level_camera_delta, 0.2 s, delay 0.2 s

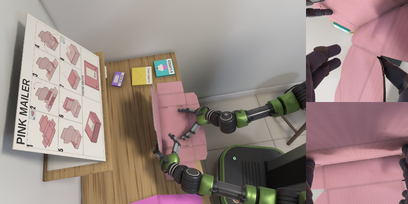R 91 1127 410, -80 60 -9, 7 -6 -100, 126, tips 0 -76 146, 12 75 147, -12 74 147. L 2 1055 304, -15 34 93, -90 35 -27, 48, tips 0 33 146, 12 -32 147, -12 -32 147. Base. Camera 1966, -5 90 43, 100 5 0

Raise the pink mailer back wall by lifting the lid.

R500506500499500499500t500501500i500499500m500500500 L543525496496504525494t500494499i500500500m500500500 B500500500
